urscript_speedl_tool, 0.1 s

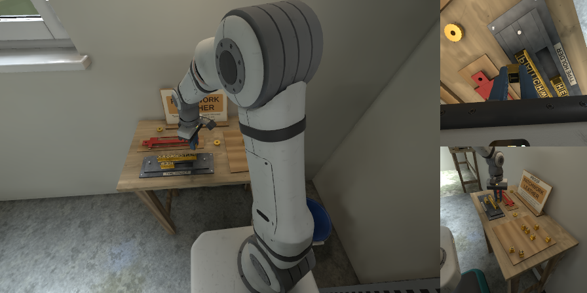R -104 536 467, 0 100 1, -38 1 -92, 15. Camera 1419, 0 76 65, 100 0 0

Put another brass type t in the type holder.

speedl(in_tool([-0.132, 0.167, 0.033, -0.02, 0.02, -1.14]), a=5)
rq_move(254)
